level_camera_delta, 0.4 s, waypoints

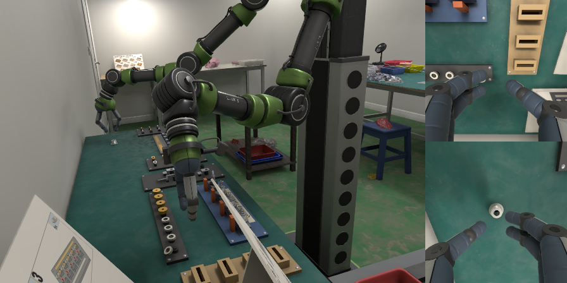R -498 380 1423, 5 100 2, 95 -6 30, 25, tips 0 -22 145, 12 20 147, -12 20 147. L -64 324 566, 0 100 0, 21 0 -98, 26, tips 0 22 146, 12 -21 147, -12 -21 147. Base. Camera 450, -2 31 95, 100 6 0

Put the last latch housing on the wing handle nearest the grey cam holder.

R500527500500500500501t500500500i500500500m500500500 L500526500500500500501t500500500i500500500m500500500 B500500500
